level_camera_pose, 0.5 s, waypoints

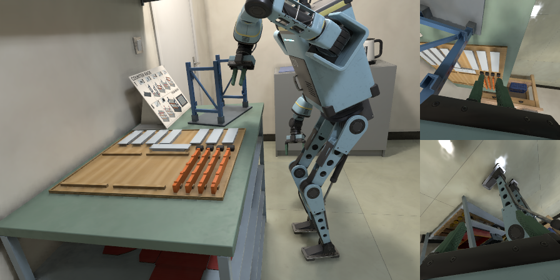R 490 817 1733, -17 83 -53, 76 -23 -60, 110. L 97 219 1244, -31 80 -52, 88 4 -47, 26. Base. Camera 1271, -4 36 93, 99 10 0
R622704683483583447576477440110 L524555561469580448588504453026 B500500500

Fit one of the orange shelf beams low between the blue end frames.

L523563527478590462591505460026
